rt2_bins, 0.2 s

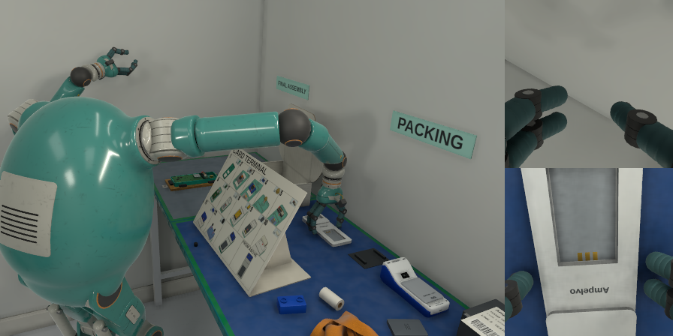R 388 -619 23, -2 1 -100, -72 70 2, 87, tips 0 -53 146, 12 51 147, -12 51 147. L 567 279 491, 95 -19 23, -7 61 79, 33, tips 0 26 146, 12 -24 147, -12 -25 147. Base. Camera -792 -803 659, 87 34 -35, 37 -93 4

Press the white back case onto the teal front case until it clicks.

0 128 128 126 128 128 128 79 128 128 128 128 128 128 128 128 128 128 128 128 128 128 128 188 128 128 128 128 128 128 128 128 128 128 128 128
